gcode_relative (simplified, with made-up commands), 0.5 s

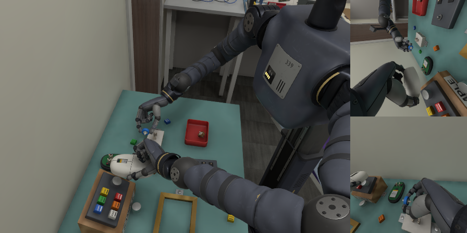R 487 -132 85, 28 71 -64, 93 -37 0, 11, tips 15 29 124, 15 66 125, 6 44 68, -9 40 60, -21 40 54. L 558 65 153, 75 -26 -60, 33 94 0, 45, tips 16 -4 125, 15 -85 125, 6 -45 62, -10 -43 56, -22 -42 51. Camera 604 555 797, -23 -70 -68, -97 25 6

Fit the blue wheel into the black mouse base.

T1 G91 G1 X100.8 Y43.4 Z-1.9 A0.1 B0.1 C2.2 S0.0
T1 M100 (middle) 0.1 0.1 -3.3
T1 M100 (ring) -0.9 1.1 -1.9
T1 M100 (little) -0.4 1.2 -2.2
T2 G91 G1 X0.0 Y0.0 Z0.0 A0.0 B0.0 C0.0 S30.1
